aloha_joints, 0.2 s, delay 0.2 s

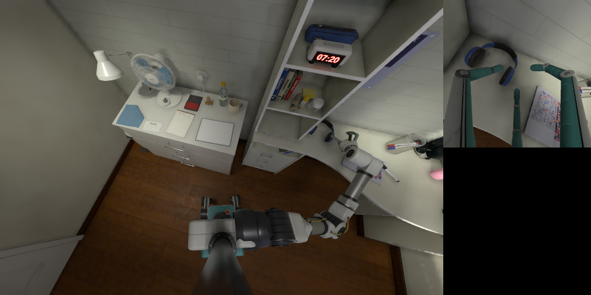R joints -6 55 48 84 -128 61 -94, 529 -804 140, 68 -40 -62, -51 -86 1, 69, tips 0 -41 199, 36 21 200, -36 20 199. Torso joints 265. Base. Camera 129 -15 1015, 38 -1 -93, -4 -100 -1
[-0.111, 0.962, 0.844, 1.468, -2.240, 1.065, -1.634, 0.40, 0.000, -0.041, 0.199, 0.036, 0.021, 0.200, -0.036, 0.020, 0.199, 0.265, 0.000, 0.000, 0.000]

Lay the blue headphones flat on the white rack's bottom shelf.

[-0.067, 0.957, 0.766, 1.399, -2.254, 0.996, -1.642, 0.40, 0.000, -0.041, 0.199, 0.036, 0.021, 0.200, -0.036, 0.020, 0.199, 0.265, 0.000, 0.000, 0.000]
